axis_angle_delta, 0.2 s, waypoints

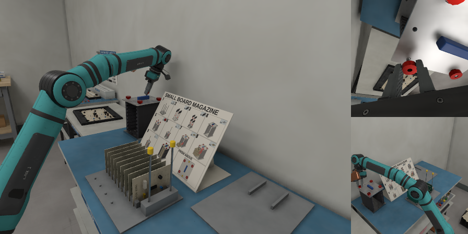R 879 153 229, -18 33 -93, -86 -50 -1, 24. Base. Camera 120 -718 463, 72 61 -32, 66 -75 4

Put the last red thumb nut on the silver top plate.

position: 0.1 -0.2 0.1; rotation: -0.50 0.84 0.20 0.2; gripper: 1.5
base: 0.0 0.0 0.0
